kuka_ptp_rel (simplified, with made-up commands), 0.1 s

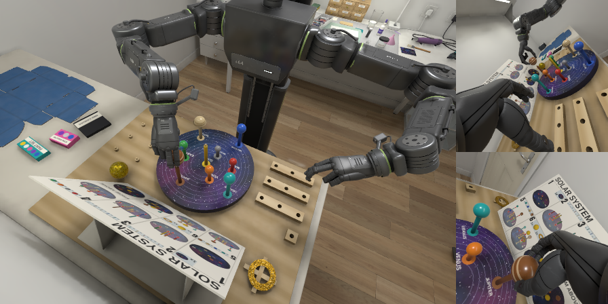R joints 86 31 -79 93 70 -66 29, 585 -36 1015, 1 0 -100, 82 58 0, 41, tips 14 10 105, 17 63 105, 3 63 105, -8 34 55, -18 33 50. L joints 88 88 -90 102 139 -56 -67, 456 337 1010, 14 -29 -95, -42 85 -33, 74, tips 13 4 104, 20 -82 105, 5 -83 105, -9 -34 56, -18 -33 49. Torso joints 701. Base. Camera 847 221 1488, -57 -23 -79, -45 89 6

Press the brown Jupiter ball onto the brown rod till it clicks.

R: PTP_REL {A1 -0.39, A2 -0.02, A3 -0.13, A4 -0.16, A5 -0.32, A6 0.36, A7 -0.08}
R: GRIP(25.8)
L: GRIP(74.0)
